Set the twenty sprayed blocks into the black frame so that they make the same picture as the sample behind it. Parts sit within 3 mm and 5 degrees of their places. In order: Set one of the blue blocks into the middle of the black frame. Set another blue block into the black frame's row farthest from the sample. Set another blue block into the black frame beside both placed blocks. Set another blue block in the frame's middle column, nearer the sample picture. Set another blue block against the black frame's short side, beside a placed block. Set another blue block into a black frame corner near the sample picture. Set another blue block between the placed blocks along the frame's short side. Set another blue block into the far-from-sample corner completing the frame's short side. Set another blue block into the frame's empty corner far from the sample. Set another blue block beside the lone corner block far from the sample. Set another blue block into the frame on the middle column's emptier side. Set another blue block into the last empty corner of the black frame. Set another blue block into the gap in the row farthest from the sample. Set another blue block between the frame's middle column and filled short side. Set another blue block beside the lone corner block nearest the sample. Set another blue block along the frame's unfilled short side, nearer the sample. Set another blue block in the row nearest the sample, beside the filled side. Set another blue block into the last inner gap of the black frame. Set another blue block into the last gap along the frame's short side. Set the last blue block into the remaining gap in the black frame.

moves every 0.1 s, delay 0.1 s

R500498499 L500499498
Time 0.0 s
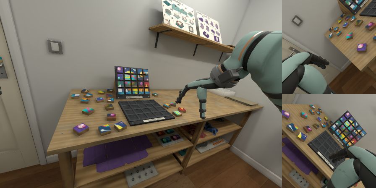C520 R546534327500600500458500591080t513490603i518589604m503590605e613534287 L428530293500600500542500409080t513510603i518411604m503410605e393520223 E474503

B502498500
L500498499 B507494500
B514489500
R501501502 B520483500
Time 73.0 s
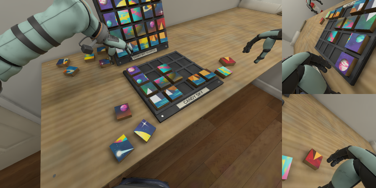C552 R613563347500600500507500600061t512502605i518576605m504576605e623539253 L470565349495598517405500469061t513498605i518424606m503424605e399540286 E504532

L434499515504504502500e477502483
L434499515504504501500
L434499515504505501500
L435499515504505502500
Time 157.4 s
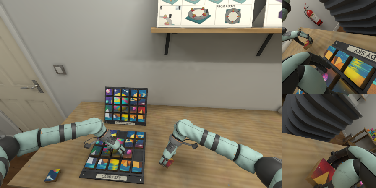C534 R532648314501600500412501452045t513508605i518565605m503566606e603595279 L460648323500600501407500536061t513498605i518424606m504424605e388579288 E504532

R477499507500540501500 L453499487499520501500
R477499507500540501500e500514488 L453499486499521500500
R478499507501540500500e496516490 L453499486500521500500
R478499506501539500500e492516492 L453499487500520501500
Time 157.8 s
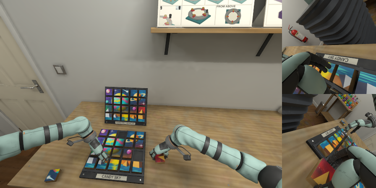C534 R522648318501600499401501511045t513508605i518565605m503566606e603600275 L439648317501600501422500563061t513498605i518424606m504424605e382575282 E504532

R479499505501536501500e487518493 L453499487499520501500
R480499506501535501500e482521493 L453499486499520501500
R479499506501536500500e474525494 L453499486500520501500
R478499506501538500500t500518498m500494498e465528493 L453499486500520501500
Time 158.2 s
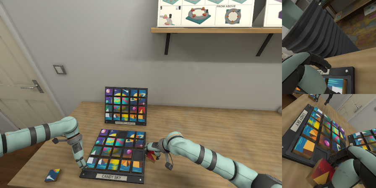C534 R514648321500600499417501556045t513508605i518565605m503566606e598606273 L421648312501600500441500581061t513498605i518424606m504424605e378572278 E504532

R478499506501539500500e457529492 L453499486500520501500
R478499507501540499500 L453500486500520501500
R478501507501539499500 L455502487500520501500
R479503506501537499500 L458504488500519501500
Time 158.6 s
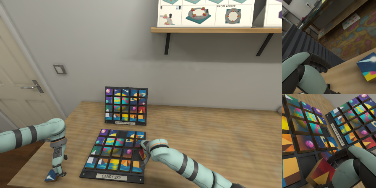C534 R503648325500600499469501595045t513508605i518565605m503566605e575620268 L398648306501600500472500596061t513498605i518424606m504424605e374567271 E504532

R483506504501531499500 L466507490500515501500
R488508503501523499500 L474511491500511501500
R493511501501515500500 L484513494500507501500
R497511500500508500500 L493513497500504501500
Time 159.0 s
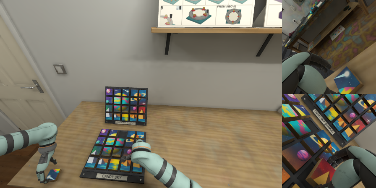C534 R497652327500600500506500600045t512508605i518565605m503566605e559624264 L387653303501600500490500599061t513498605i518424606m504424605e374569269 E504532

R500509499 L498510498
R501505499 L501506499
R501502499 L501502499
hold
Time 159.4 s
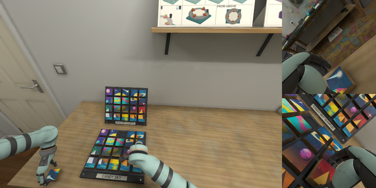C534 R496655327500600499508501600045t512508605i518565605m503566605e557624264 L385657303501600500491500600061t513498605i518424606m504424605e374571269 E504532

hold
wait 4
L502498499
hold
hold
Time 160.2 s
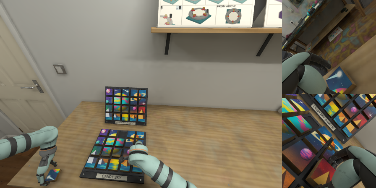C534 R496655327500600499508501600045t512508605i518565605m503566605e557624264 L386657303501600500491500600061t513498605i518424606m504424605e374571269 E504532

hold
R501502500500501500500e501498504 L501505499t500495500i500504500m500505500
R501506501 L501511499500499501500
R500506501 L501510500i500504500m500505500
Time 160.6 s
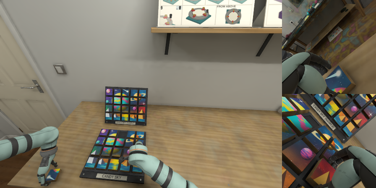C534 R496657327500600499509501600045t512508605i518565605m503566605e558624265 L386660303500600500490500600055t513495605i518427606m504427605e375573270 E504532

R500505500t500513499i500491499m500495499 L500506499t500496500i500504500m500505500
R501504499t500504500i500497500m500498500 L501502499t499496500i500504500m500505500
R501504499t500499500i500501500m500501500 L501500499t499496500i500504500m500505500
Rt500499500i500501500m500501500 Lt500501500i500505500m499500500
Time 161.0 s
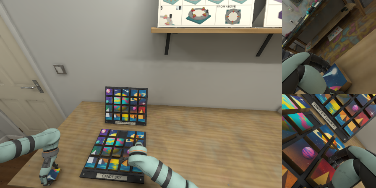C534 R496658328500600500509500600047t512507605i518566605m503566605e558624266 L386662303500600500490500600048t513492605i518431606m504432605e375575271 E504532

Rt500499500i500502500m500502500 Li500505500m500499500
Rt500499500 Lt500497500i500501500m500502500
R501501500m500503501 L501499500t500488499i500504499m500504499
R502498500t500499500 Lt501482498i500508499m500506499
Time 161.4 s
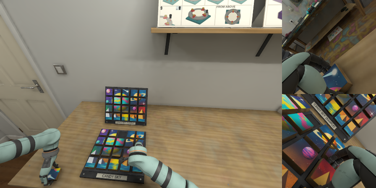C534 R496658328500600500509500600048t512506605i518568605m503566604e558624265 L386662303500600500490500600047t513492605i518433605m503432605e375575271 E504532

R502493500m501504501 Lt501482498i500510499m500506499
R501486500t500499500 L501495499t501482498i499511499m500507499
R501482499m500502500 L501489498m500508499
R501481498t500502500i500503500m500502500 L503481496500499500500
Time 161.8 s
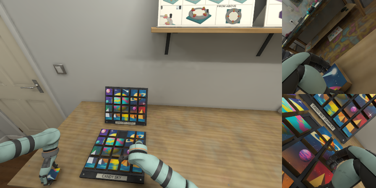C534 R496654327500600499509501600051t512505605i518568605m503570605e557624264 L386660303500600500490500600045t513491605i517433605m503433605e375574270 E504532

R502482497500499500500t500499500i500506500m500505500 L508476494500498500500
R505485497500496500500t500497500i500508500m500506500 L517475489500495500500
R508488498500493500500e512498504 L527477484500490500500
R511491497500491500500e518497505 L541482484500481499500
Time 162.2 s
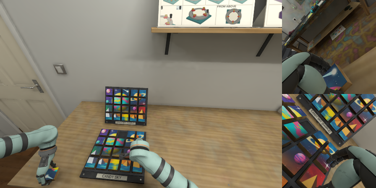C534 R498647327500600499503501600060t512503605i518576605m503576605e559624265 L393651298499600500482499598045t513491605i517433606m503433606e372566266 E504532

R513493497500489500500e522497505 L552488488500472499500
R514493497500487500500e527495508 L554493498500464499500e500498501
R515493496500487500500e529493508 L552497509499460499500
R516493496500487500500 L548499518499458499500
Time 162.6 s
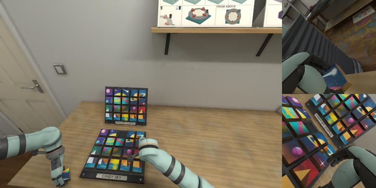C534 R504645326500600499484501599061t512502605i518576605m503576605e570622268 L415648298499600500436499577045t513491605i517433606m503433606e371564266 E504532

R516492496500486500500 L544499524500457499500
R517492495500486500500 L540499529501458499500
R519492495500487501500 L538499532501458500500
R520491495500487501500 L536498534501458500500
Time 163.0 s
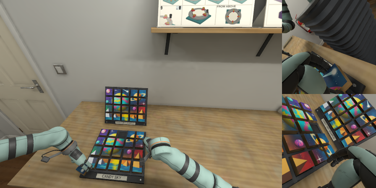C534 R511642324500600500464500593061t512502605i518576605m503576605e583619268 L433648310499600499403499524045t513491605i517433606m503433606e373568269 E504532

R520491495500487500500 L533498535501460499500
R520491496500488500500 L529498534501463499500e508502516
R520491496499489500500 L525499531501466500500
R520492495499490500500 L522499528501471500500
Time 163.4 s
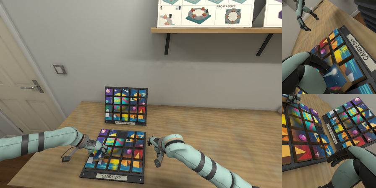C534 R519638322500600500447500585061t512502605i518576605m503576605e594613267 L445648325499600499405499468045t513491605i517433606m503433606e376569276 E504532

R520491494500491500500 L519498526501474499500
R520491494500492500500 L519498525501475499500t500482497i500511498
R520491495500492500500 L519499527501474500500
R520491495500493500500 L520499531501470500500
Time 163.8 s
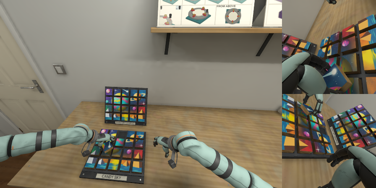C534 R528635320500600500436500577061t512502605i518576605m503576605e604608265 L453648336500600498425499434045t512491604i517434605m503433606e382575282 E504532

R519491495500494500500 L521498535502467501500
R519492495500495500500 L522500538502466501500
R518493496500496500500 L522503538501465500500
R515494496 L519506533501469500500
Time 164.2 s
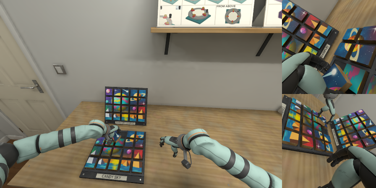C534 R536632319500600500430500572061t512502605i518576605m503576605e612603261 L462649353501600499466499406045t512491604i517434605m503433606e394588289 E504532

R511494497499498500500 L515508526501476501500
R506496498 L510510517501485501500
R502497498 L505511509501492501500
L501509503501496500500
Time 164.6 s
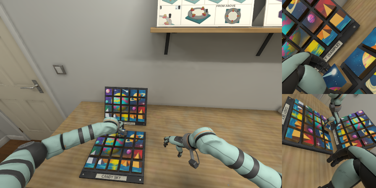C534 R539630318500600500429500570061t512502605i518576605m503576605e614601260 L466653361500600499490499401045t512491604i517434605m503433606e404594293 E504532

L500505500
R500499499 L500502499501500500500
hold
hold
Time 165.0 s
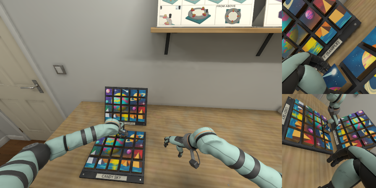C534 R539630318500600499429501570061t512502605i518576605m503576605e614600260 L467655361500600500492500400045t512491604i517434605m503433606e406596293 E504532

L500498499
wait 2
R499498499 L499498499
L498499499
hold
R499499499
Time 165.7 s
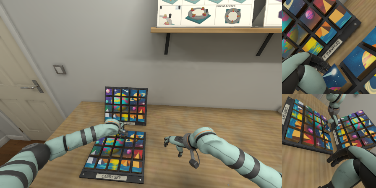C534 R539630318500600499429501570061t512502605i518576605m503576605e614600260 L466655361500600500492500400045t512491604i517434605m503433606e406596293 E504532

hold
hold
L500501499
L500504500
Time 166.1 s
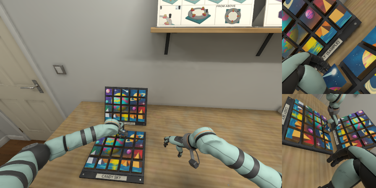C534 R539630318500600499429501570061t512502605i518576605m503576605e614600260 L466656361500600500492500400045t512491604i517434605m503433606e406596293 E504532

L500506500
L500506499t501486499i500508499m500505499
L500504499t500495500i500503500m500502500
L500502499t500501500i500499500m500499500
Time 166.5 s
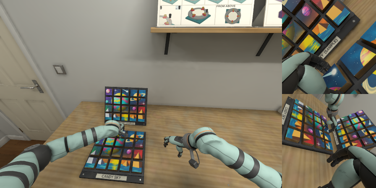C534 R539630318500600499429501570061t512502605i518576605m503576605e614600260 L466659362500600500492500400045t512491604i518434605m503433606e407598293 E504532

Lt500501500
Lt500501500i500498500m500498500
L500499499t500502500i500498500m500497500
L500497499i500498500m500497500
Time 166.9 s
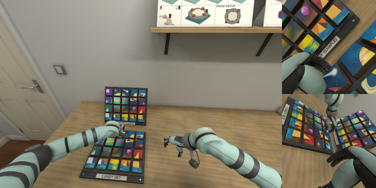C534 R539630318500600499429501570061t512502605i518576605m503576605e614600260 L466659362500600500492500400049t512493604i518432605m503432605e407598293 E504532

L500494499t500502500m500497500
L499490499t500502500
L499485499m500499500
L500482498t500499500i500499500
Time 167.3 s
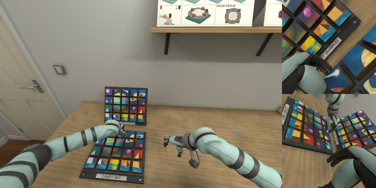C534 R539630318500600499429501570061t512502605i518576605m503576605e614600260 L466656362500600500492500400052t512495604i518430605m503429605e407597293 E504532

L497481498500501500500t501498500
L492481498500504500500t501502500i500495500m500496500
L481481494500508500500t501504500i500494500m500495500
L469481491500512500500t500504500
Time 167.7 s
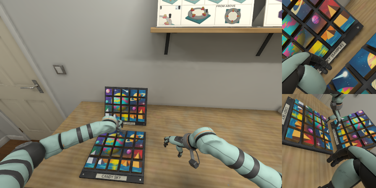C534 R539630318500600499429501570061t512502605i518576605m503576605e614600260 L462648360500600500486500401057t513496605i518426605m503426605e400592292 E504532

L456482487499518500500
L446482484499523500500e455459476
L444483484500523499500
L446484485500522499500
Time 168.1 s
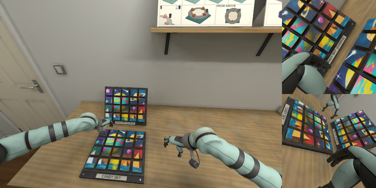C534 R539630318500600499429501570061t512502605i518576605m503576605e615600260 L441640354500600500456500410061t513498605i518424605m503424605e382576282 E504532

L452485487499520500500
L456486489499517500500
L459486489500516500500
L460487489500517500500
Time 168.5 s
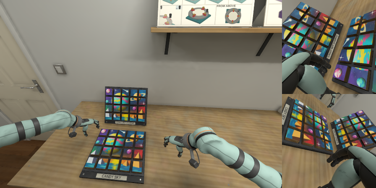C534 R539630318500600499429501570061t512502605i518576605m503576605e614600260 L421634349500600500433500426061t513498605i518424605m503424605e374564272 E504532

L463488490500516500500
L469489491500513500500
L480493493500509500500
L490496496500505500500
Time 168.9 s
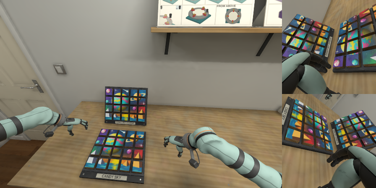C534 R539630318500600499429501570061t512502605i518576605m503576605e615600260 L408631346500600500420500440061t513498605i518424605m503424605e372563268 E504532

L497497498
hold
hold
hold
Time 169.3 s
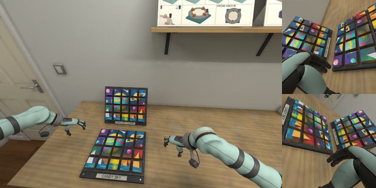C534 R539630318500600499429501570061t512502605i518576605m503576605e614600260 L406630346500600500419500442061t513498605i518424605m503424605e371562267 E504532

hold
hold
L501499499
hold
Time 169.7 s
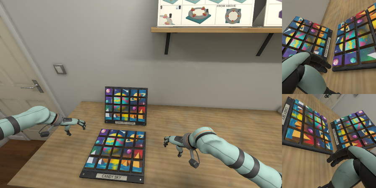C534 R539630318500600499429501570061t512502605i518576605m503576605e615600260 L406630346500600500419500442061t513498605i518424605m503424605e371562267 E504532

hold
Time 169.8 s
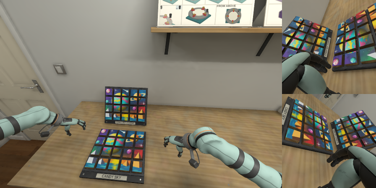C534 R539630318500600499429501570061t512502605i518576605m503576605e615600260 L406630346500600500419500442061t513498605i518424605m503424605e371563267 E504532

hold
hold
hold
hold
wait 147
done
